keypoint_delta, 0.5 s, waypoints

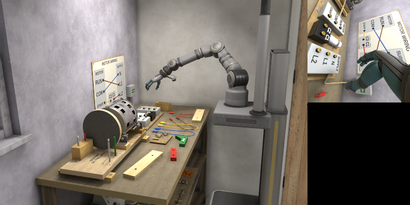R -21 425 1979, -34 87 35, -84 -11 -54, 61, tips 13 2 105, 18 76 105, 3 76 105. Base. Camera 612, -1 26 97, 100 2 0

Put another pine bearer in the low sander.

R602599596449484513494501455t500501500i500499500m500499500 B500500500
